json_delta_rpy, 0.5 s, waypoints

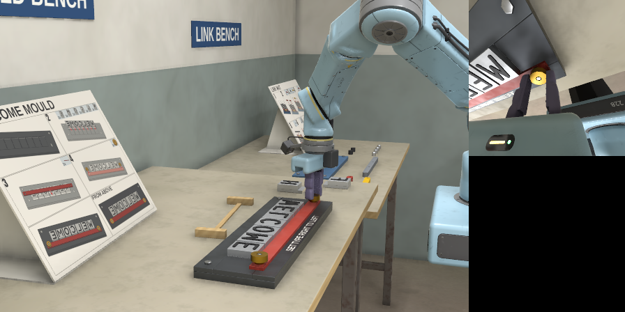R 427 69 47, 1 0 -100, -29 -96 0, 25. Camera 148 1358 383, 34 -92 -19, -94 -34 0

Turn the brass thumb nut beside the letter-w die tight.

{"arm": {"position": {"x": -2.4, "y": 1.6, "z": -0.1}, "rotation": {"roll": 0.1, "pitch": 0.1, "yaw": -11.5}, "grip": 0.23}}
